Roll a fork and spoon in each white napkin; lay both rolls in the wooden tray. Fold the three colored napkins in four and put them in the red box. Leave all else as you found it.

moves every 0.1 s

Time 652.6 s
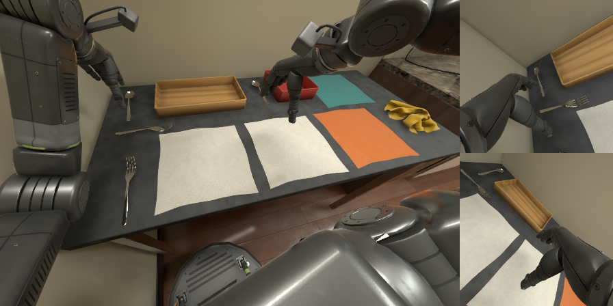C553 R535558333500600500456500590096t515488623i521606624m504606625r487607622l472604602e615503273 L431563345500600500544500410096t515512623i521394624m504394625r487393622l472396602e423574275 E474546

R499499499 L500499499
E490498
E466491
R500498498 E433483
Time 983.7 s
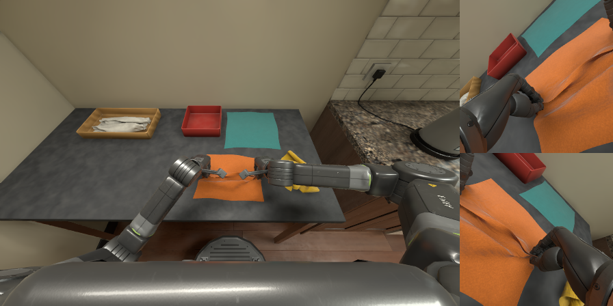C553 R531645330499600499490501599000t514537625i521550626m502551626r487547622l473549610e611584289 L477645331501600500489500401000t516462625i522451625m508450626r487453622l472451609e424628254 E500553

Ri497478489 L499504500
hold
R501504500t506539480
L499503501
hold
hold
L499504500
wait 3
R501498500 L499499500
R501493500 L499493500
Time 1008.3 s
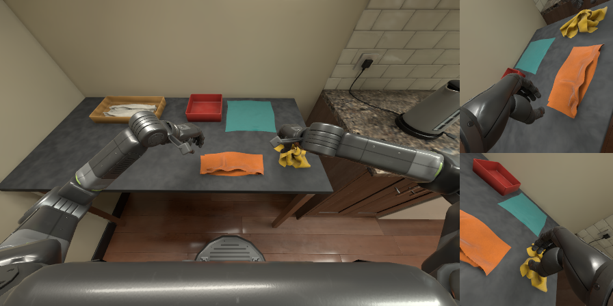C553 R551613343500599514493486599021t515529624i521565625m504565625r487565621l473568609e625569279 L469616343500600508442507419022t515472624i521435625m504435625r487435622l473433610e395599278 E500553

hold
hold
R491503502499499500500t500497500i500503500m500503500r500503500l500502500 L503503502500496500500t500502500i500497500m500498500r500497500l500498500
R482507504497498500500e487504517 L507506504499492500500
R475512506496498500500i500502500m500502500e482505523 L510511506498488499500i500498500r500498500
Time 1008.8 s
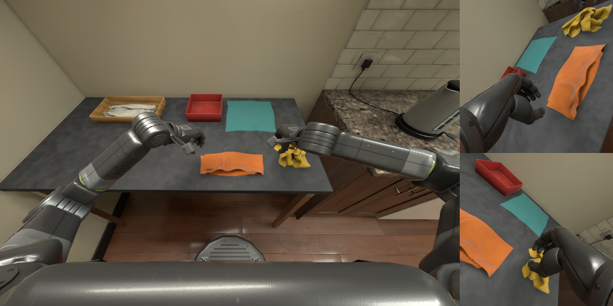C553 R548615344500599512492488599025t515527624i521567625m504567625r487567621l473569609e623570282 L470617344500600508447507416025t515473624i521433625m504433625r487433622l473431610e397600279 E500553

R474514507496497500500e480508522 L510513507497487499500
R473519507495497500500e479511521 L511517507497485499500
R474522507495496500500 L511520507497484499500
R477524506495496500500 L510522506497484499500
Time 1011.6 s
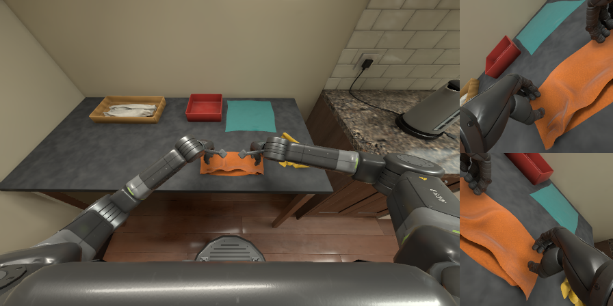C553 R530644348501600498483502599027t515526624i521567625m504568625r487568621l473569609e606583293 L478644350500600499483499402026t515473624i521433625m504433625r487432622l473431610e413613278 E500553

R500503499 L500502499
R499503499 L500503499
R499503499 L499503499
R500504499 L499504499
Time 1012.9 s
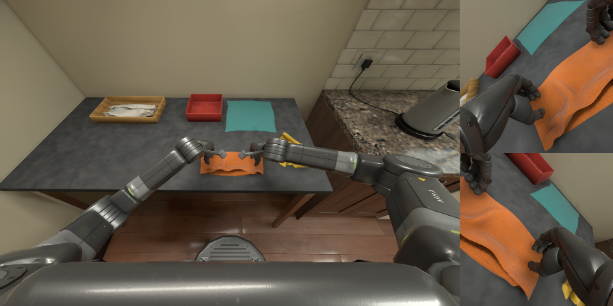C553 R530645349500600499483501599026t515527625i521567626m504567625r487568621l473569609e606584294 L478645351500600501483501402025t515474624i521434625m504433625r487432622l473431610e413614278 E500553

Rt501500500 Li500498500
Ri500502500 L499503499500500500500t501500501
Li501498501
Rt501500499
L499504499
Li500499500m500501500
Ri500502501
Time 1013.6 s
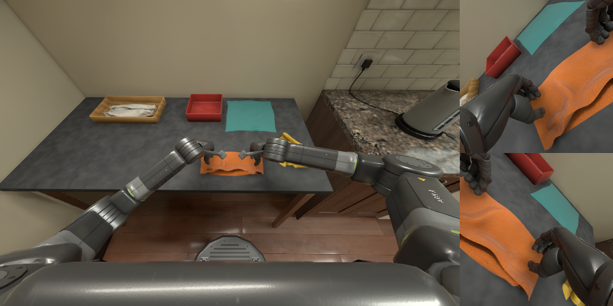C553 R530645349500600499483501599026t515527624i521567625m504567625r487568621l473569609e606584294 L478645350500600501483501402026t515473625i521432626m504432625r487432622l473431610e413614277 E500553

hold
Lt500502500
Ri500502501
hold
hold
R501504499i500503500 Li499500500
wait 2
Rt500499501i500503501 Lt501502500
Rt499499501
hold
Li501500500
hold
L500503499
Rt500503500i500499500m500497500r500498500l500497500 Lt500499500i500503500m500502500r500503500l500503500
Rt500505500i500495500m500495500r500495500l500495500 L500504499t500496500i500505500m500505500r500506500l500505500
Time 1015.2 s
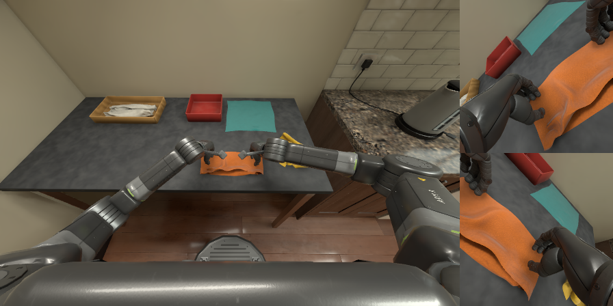C553 R530645349500600499483501599025t515527625i521567625m504567625r487567621l473569609e606584294 L478645350500600501483501402025t515474624i521433625m504433625r487433622l473431610e413614277 E500553

R501503499t500506500m500495500l500495500 Li500505500l500505500
Rt500506500i500495500m500495500r500495500l500494500 Lt500496500i500505500m500505500r500506500l500506500
Rt500506500i500495500m500495500r500495500l500494500 Lt500496500i500505500m500505500r500506500l500506500
Rt500506500i500495500m500495500r500495500l500494500 Lt500496500i500505500m500505500r500506500l500506500
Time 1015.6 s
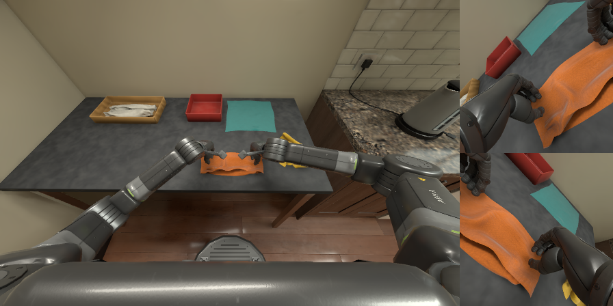C553 R530645349500600498483502599014t515532625i521561626m504561625r487561622l472561610e606584294 L478645351500600501483502402017t515470624i521439626m504439625r487441622l472439610e413614277 E500553

Rt500507499i500494500m500495500r500495500l500494500 L499504499t500495500i500506500m500505500r500506500l500506500
Rt500508499i500494500m500495500r500495500l500494500 Lt500494500i500506500m500506500r500506500l500506500
Rt500503499i500493500m500494500r500495500l500494500 L499504499t500493500i500507500m500506500r500506500l500506500
Ri500493499m500494499r500495500l500494500 Lt500492499i500507499m500506499r500506499l500506499
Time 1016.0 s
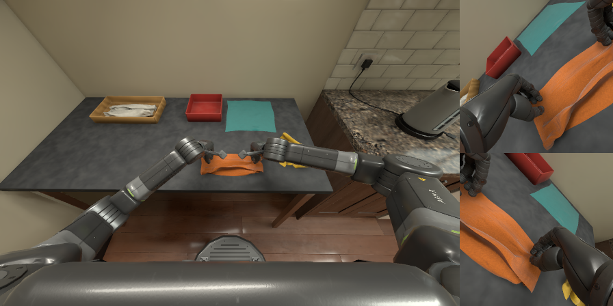C553 R530645349500600499483501599001t515539625i521555626m504554626r487554622l472553610e606584294 L478645350500600501483501402009t515468625i521445626m504444626r487448622l472447610e413614277 E500553

Ri500492499m500494500r500495500 L499504499t500497499i500507498m500507499r500505499
Rm500495500r500495500 Li500506498m500506499
Rt500502500i500498500m500499500r500496500 Lm500506499
R501504499t501516495i499492497m500497498 L499503499t501491498i499500500m500501499
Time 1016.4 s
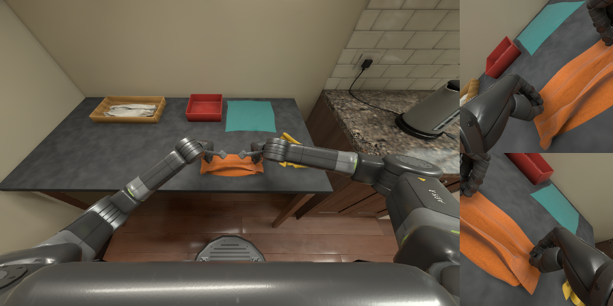C553 R530645349500600499483501599000t516536625i521550626m504549626r487548622l472549610e606584294 L478645350500600501483501402000t515467625i521453624m504450625r487453621l472451609e413614277 E500553

Rt502528488i498485493m500494496 Lt502478492i499506497m501504497
Rt504536482i498479490m501491495 Lt504467486i498513494m501506496
L499503500t505469484i498516492m501507496
R500503499 L500503500
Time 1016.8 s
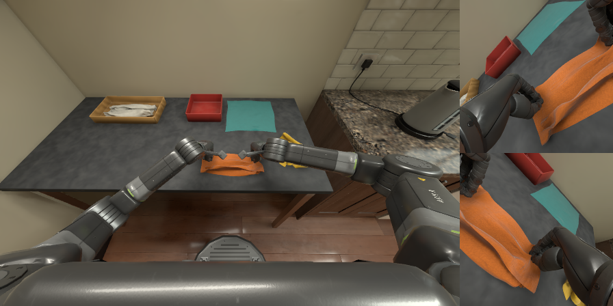C553 R530645349500600498483501599000t514543623i522550626m505546624r487547622l472549610e606584294 L478645350500600501483501402000t514457622i522452625m505451624r487453621l472451609e413614277 E500553

Lt506472485
hold
Lm499508496
R502504500
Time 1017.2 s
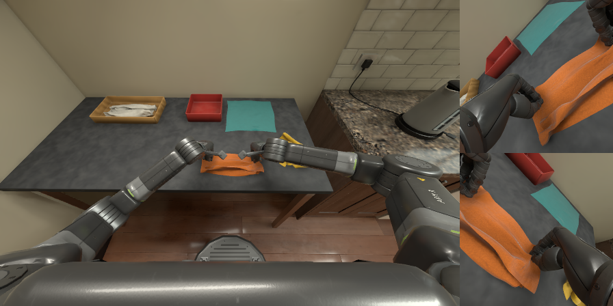C553 R529645349500600499483501599000t514543623i521550626m505547624r487547622l472549610e606584294 L478645350500600501483501402000t513456622i521452625m505451624r487453621l472451609e413614277 E500553

L499504500i498517492
Lm502508496
Lt507473485
Lt507472485i498518491
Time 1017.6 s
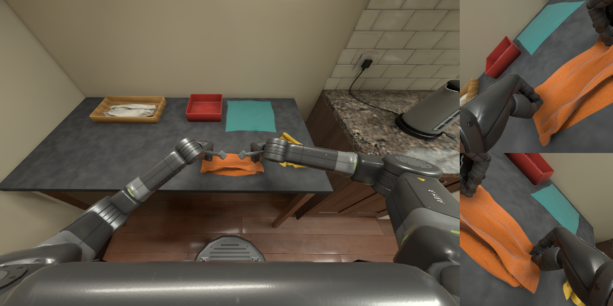C553 R530645349500600499483501598000t514543623i521550626m505547624r487547622l472549610e606584294 L478645351501600501483501402000t513456622i520453625m504451624r487453621l472451609e413614277 E500553

Lm501509496
hold
hold
hold
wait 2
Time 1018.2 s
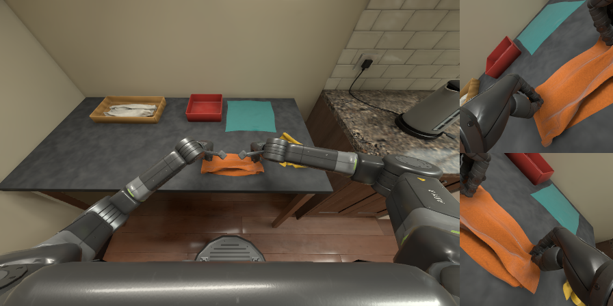C553 R530645349500600499483501598000t514543623i521550626m505547624r487547622l472549610e606584294 L478645351500600501483501402000t514456622i522453625m507452624r487453621l472451609e413614277 E500553

R502498499 L500498499
R502493499 L500493499
R501488500 L500489499
R500485500 L500485499
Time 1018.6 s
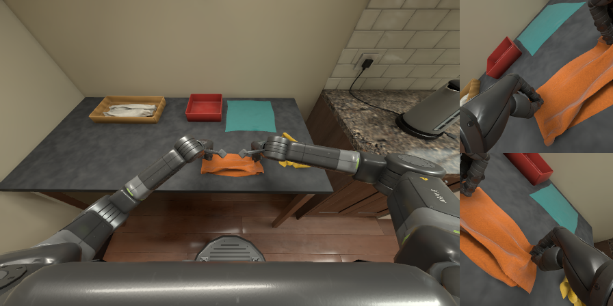C553 R530643348500600498483502599000t514543623i521550626m505547624r487547622l472549610e606583293 L478643350500600501483501402000t514456622i522453625m507451625r487453621l472451609e413613277 E500553

R499485499 L499484499
R500486499 L499485499
R500490499 L499491499499500500500i497515492m498508495r500496500l501497500
L500496499l501496500
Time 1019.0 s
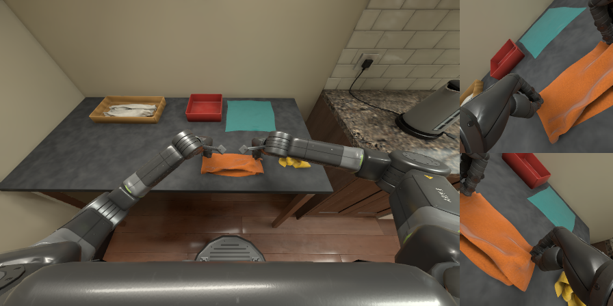C553 R530638348500600498483502599000t514543623i521550626m505547624r487547622l472549610e607581294 L478638350500600500483500402000t514454622i522452625m505451625r487451621l473449609e413612279 E500553

Lt504479490i498512494m498506496
Lt503489495i498507497m499504498
Lt502498498i499502499m499501499
Lt501504501i499499501m500499501
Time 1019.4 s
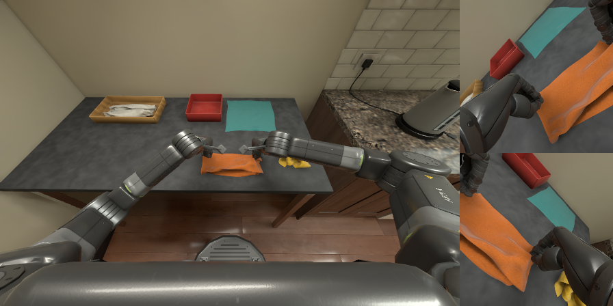C553 R530638348500600498483502599000t514543623i521550626m505547624r487547622l472549610e607581294 L478639350500600500483500402000t513455622i522451625m503450625r487449621l473447609e413612279 E500553

hold
Rt505526487i498483492m500496498r500502500l500502500 Lt500504501i501498501m500497501r500498501l499498501
Rt503507496i500501499m499509501r499512501l497510501 Lt500512501i501489502m499490501r500490501l499491501
Rt501484501i500517500m499524503r499521501l499519501 Lt500521501i501481501m500477502r500482501l499484501
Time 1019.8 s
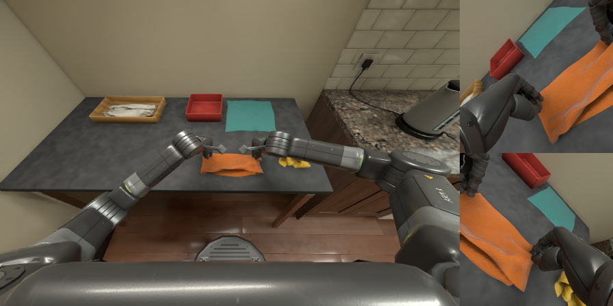C553 R530638348500600498483502599000t513544622i522554626m505552624r486555622l470556610e607581294 L478639350500600500483500402006t513465623i523444627m503443626r487443622l472441610e413612279 E500553

Rt501475502i500521500m499527503r500520500l500520500 Lt501520501i500479500m501484500r500479500l500484500
Rt502473502i499520499m500519500r502511499 Li499485498m501487498r500487499l501487499
Rt501487500i499510499m500507498r501508499l501508499 Lr500493499l501492499
Rt500497500i499503500m500501499l501506499 Li499498499r500498500
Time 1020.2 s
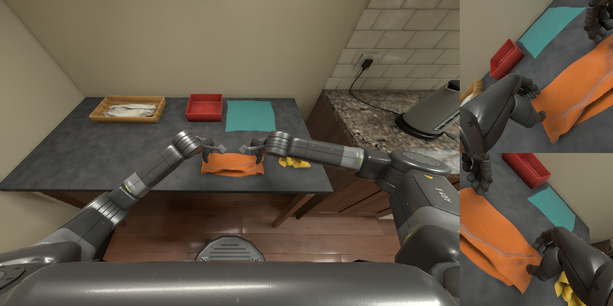C553 R530638348500600498483502599041t515518624i521574625m504575625r488571622l471573610e607581294 L478639350500600500483500402039t514481624i522426626m504427625r487426621l472425609e413612279 E500553

Rr500504500l501504499 Lm500499500l500498500
Lt501499500i499500499
Rt500501500
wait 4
R501502499 L502501500
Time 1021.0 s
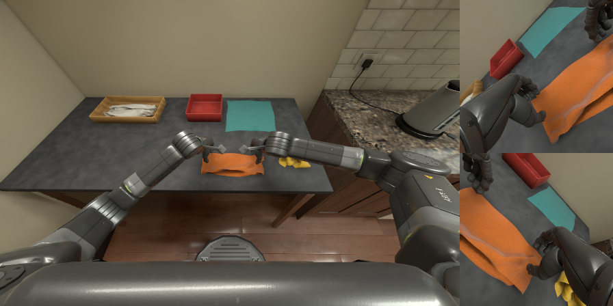C553 R530638348500600498483502599040t515519624i521574626m504575626r488575622l472577609e607581294 L478639350500600500483500402040t515480624i521426625m504425625r487425622l472423609e413612279 E500553

R503504499 L505504502
R504506499 L507505503
R504505499 L506505503
R502503499 L504502501
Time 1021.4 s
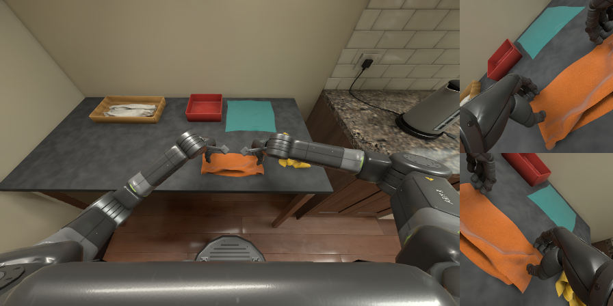C553 R531641348500600498483502599040t515519624i521574626m504575626r488575622l472577609e608582293 L480641351500600500483500402040t515480624i521426625m504425625r487425622l472423609e415613280 E500553

hold
hold
hold
R499503499 L500503499
R500506499 L500506499
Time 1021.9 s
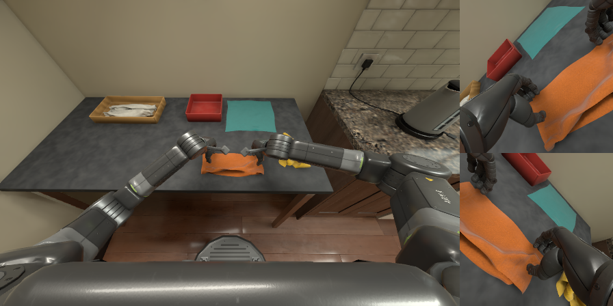C553 R531642348500600498483502599040t515519624i521574626m504575626r488575622l472577609e608582293 L481642351500600500483500402040t515480624i521426625m504425625r487425622l472423609e416613280 E500553

R500508499 L500508499
R500507499 L499507500
R499505499 L500505499
L500502499
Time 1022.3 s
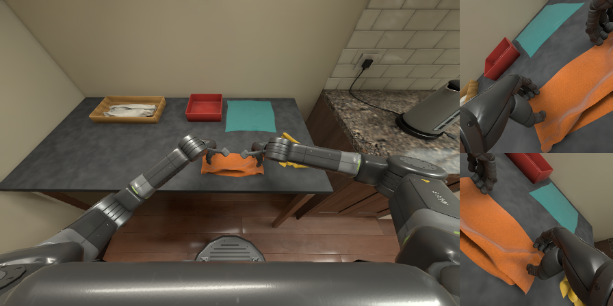C553 R531645348500600498483502599040t515519624i521574626m504575626r488575622l472577609e607584292 L480644351500600500483500402040t515480624i521426625m504425625r487425622l472423609e416614279 E500553

hold
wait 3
R501498499
hold
hold
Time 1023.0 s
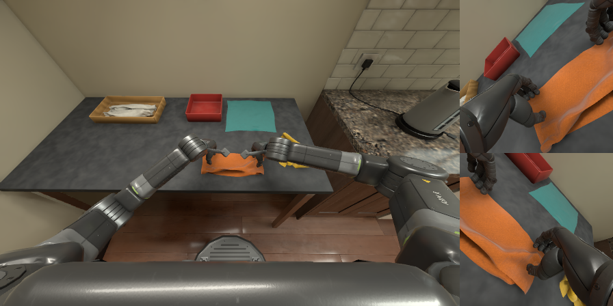C553 R532644348500600498483502599040t515519624i521574626m504575626r488575622l472577609e607584292 L480645351500600500483500402040t515480624i521426625m504425625r487425622l472423609e416614279 E500553

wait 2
R499500499 L499500499
R499502499 L499502499
R499503499 L499503499
R500503499 L500503499
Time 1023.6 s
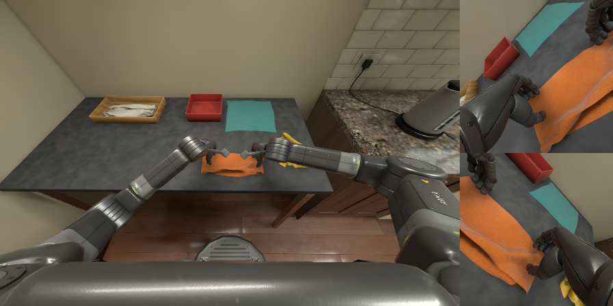C553 R532645348500600498483502599040t515519624i521574626m504574625r488575622l472577609e607584292 L480645352500600500483500402040t515480624i521426625m504426625r487425622l472423609e416614278 E500553

R500504499 L500504499
Li500500501
Lt500500501
Ri501501500 Lm501500501
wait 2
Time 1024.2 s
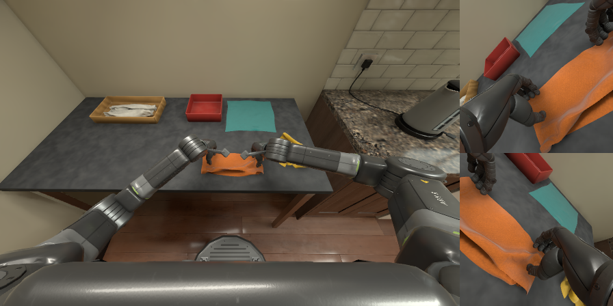C553 R532645349500600499483501599040t515519624i521574625m504574625r488575622l472577609e607584292 L480645352500600500483501402039t515480625i521426626m504426626r487425622l472423609e416614279 E500553

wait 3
R500504499500500500500
hold
R500504498501500500500 L500504499t501501500i500499500m499500500
Li500499499
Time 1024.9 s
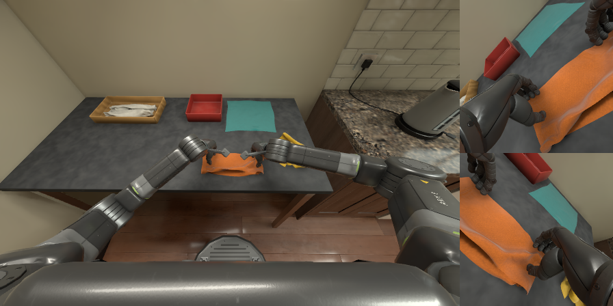C553 R531645349500600500483500599040t515519624i521574625m504574625r488575622l472577609e607584292 L480645352500600500483501402039t515480625i521426626m504426626r487425622l472423609e416614279 E500553

hold
L499503499
R501503499 Lt501501500
Rt501500501 Li500500501m500499500
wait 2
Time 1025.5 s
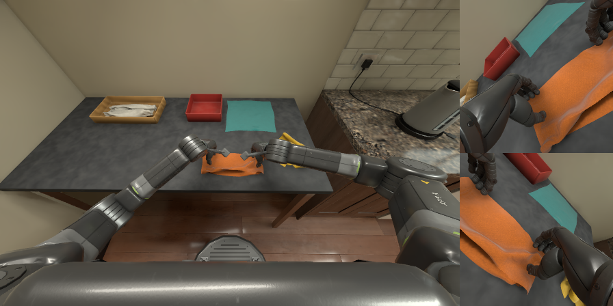C553 R532645349500600500483500599040t515520625i521574625m504574625r488575622l472577609e607584292 L480645352500600500483500402040t515481624i521426626m504426625r487425622l472423609e416614279 E500553

R500504499
Lm501499500
R500504499499500500500 Li500501500
R500503499498500500500 L500504499
hold
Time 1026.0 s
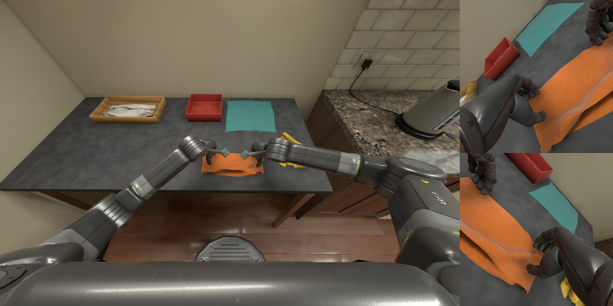C553 R531645349500600498483502599040t515520625i521574625m504574625r488575622l472577609e607584292 L480645352500600501483501402040t515481624i521426626m505425625r487425622l472423609e416614279 E500553

R500503499 Li500500499
R500504499t501500500i499500500
Lt501500500
Rt501500499 Lm499500500
Ri500499500 Li500500501
Lt501496499r500504500l500504500
Lt501491499i500503500m500502500
Lt501487498i500505499m500503500r500504500l500504500
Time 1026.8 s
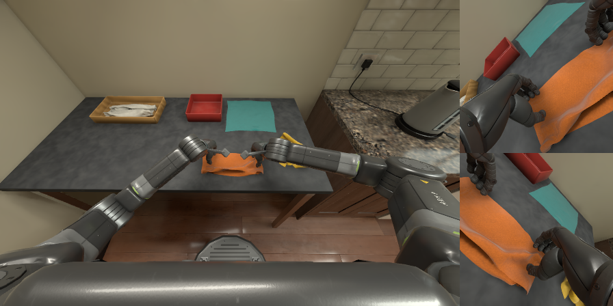C553 R531645349500600499483501599040t515519624i521574625m504574625r488575622l472577609e607584292 L481645352500600501483501402036t516477624i521427625m504426625r487428622l472427609e416614279 E500553

Lt500492499r500503500
Lt500498500m500502500r500503500l500503500
Lt499502501m500502500r500503500l500503500
Ri501500500 Lt499503501i500500501
